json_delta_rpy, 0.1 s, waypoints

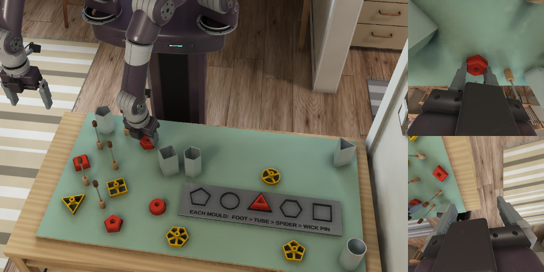R 414 -313 1051, 0 1 -100, -1 -100 -1, 94. L 372 10 890, -24 7 -97, -28 -96 0, 41. Base. Camera 1290 324 2018, -64 -9 -76, -14 99 0

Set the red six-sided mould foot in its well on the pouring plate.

{"right": {"position": {"x": 16.1, "y": -45.0, "z": -10.6}, "rotation": {"roll": -0.6, "pitch": -0.1, "yaw": 0.3}}, "left": {"position": {"x": 2.3, "y": 5.9, "z": 45.1}, "rotation": {"roll": -0.2, "pitch": -0.7, "yaw": 0.0}, "grip": 0.33}, "base": {"forward": 0.1, "left": 0.3, "turn_left": 0.0}}
